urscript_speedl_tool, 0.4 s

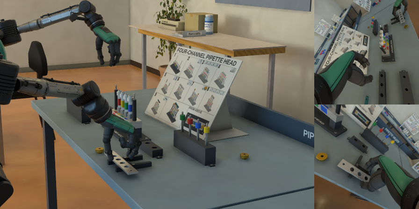R -104 508 1426, 0 100 1, 90 -1 44, 42, tips 15 18 124, 24 75 125, 6 76 126, -10 41 66, -21 39 60. L -188 327 1957, 0 100 0, -82 0 57, 33, tips 15 -23 125, 23 -71 125, 6 -71 126, -10 -40 66, -21 -39 60. Base. Camera 548, 0 24 97, 100 0 0

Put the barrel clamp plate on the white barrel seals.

speedl(in_tool([-0.001, 0.001, 0.030, 0.00, 0.00, 0.00]), a=5) # right
rq_move(144) # right
set_thumb([0.000, 0.000, 0.000]) # right
set_index([0.000, 0.000, 0.000]) # right
set_middle([0.000, 0.000, 0.000]) # right
set_ring([0.000, 0.000, 0.000]) # right
set_little([0.000, 0.000, 0.000]) # right
speedl(in_tool([0.000, 0.000, 0.000, 0.00, 0.00, 0.00]), a=5) # left
rq_move(165) # left
set_thumb([0.000, 0.000, 0.000]) # left
set_index([0.000, 0.000, 0.000]) # left
set_middle([0.000, 0.000, 0.000]) # left
set_ring([0.000, 0.000, 0.000]) # left
set_little([0.000, 0.000, 0.000]) # left
set_base([0.000, 0.000, 0.000])
